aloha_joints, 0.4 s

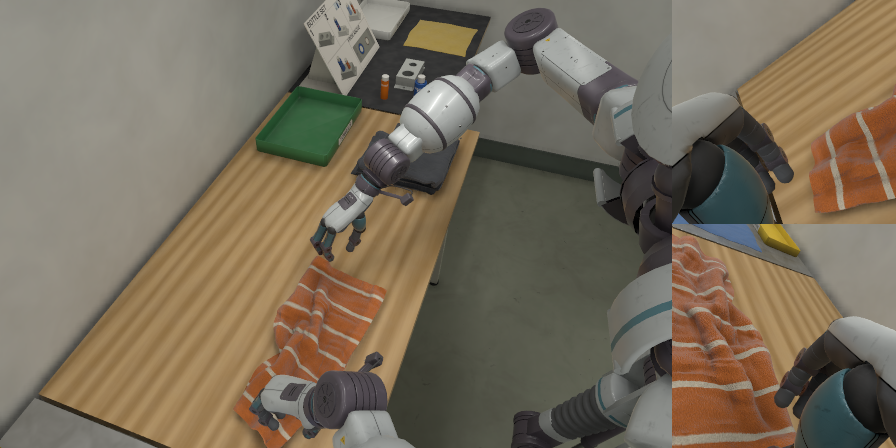R joints 103 68 -114 114 63 -24 16, 622 -266 103, 7 5 -100, 74 67 9, 39, tips 22 29 153, 30 88 155, 6 88 154. L joints 63 64 -62 128 37 -65 54, 593 221 157, 3 -1 -100, -98 21 -3, 41, tips 22 -27 153, 30 -88 154, 6 -89 154. Torso joints 514. Base. Camera 398 674 1136, 17 -69 -70, -97 -24 0
[1.096, 1.125, -1.083, 2.235, 0.650, -1.130, 0.937, 0.35, 0.022, -0.027, 0.153, 0.030, -0.088, 0.154, 0.006, -0.089, 0.154, 1.798, 1.194, -1.990, 1.984, 1.100, -0.412, 0.287, 0.33, 0.022, 0.029, 0.153, 0.030, 0.088, 0.155, 0.006, 0.088, 0.154, 0.514, 0.000, 0.000, 0.000]

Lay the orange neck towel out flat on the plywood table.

[1.076, 1.078, -1.101, 2.164, 0.612, -1.048, 0.882, 0.28, 0.022, -0.031, 0.153, 0.030, -0.086, 0.155, 0.006, -0.086, 0.154, 1.895, 1.233, -2.106, 2.004, 1.641, -0.390, -0.430, 0.33, 0.022, 0.029, 0.153, 0.030, 0.088, 0.155, 0.006, 0.088, 0.154, 0.514, 0.000, 0.000, 0.000]
